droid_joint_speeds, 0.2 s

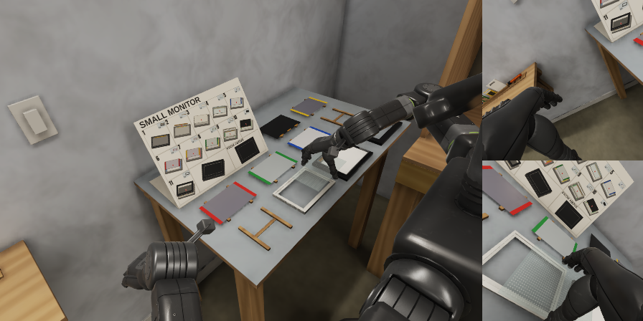R joints 97 52 -84 133 57 -91 77, 432 -166 68, 1 -6 -100, 100 3 1, 96, tips 14 -13 123, 21 101 126, 4 101 125, -13 100 121, -28 97 106. L joints 9 95 7 119 -106 67 -136, 439 419 103, 1 0 -100, -99 -17 0, 96, tips 15 12 123, 21 -106 124, 4 -106 125, -13 -107 122, -28 -104 102. Torso joints 219. Base. Camera 47 508 706, 59 -52 -62, -70 -71 -7

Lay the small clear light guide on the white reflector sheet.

[-0.08, 0.77, 0.01, 0.04, 0.04, 0.41, -0.61, 0.12, 0.000, 0.000, 0.000, 0.000, 0.000, 0.000, 0.000, 0.000, 0.000, 0.000, 0.000, 0.000, 0.000, 0.000, 0.000, -0.06, 0.01, -0.01, 0.00, -0.02, -0.05, 0.02, 0.00, 0.000, 0.000, 0.000, 0.000, 0.000, 0.000, 0.000, 0.000, 0.000, 0.000, 0.000, 0.000, 0.000, 0.000, 0.000, 0.011, 0.000, 0.000, 0.00]
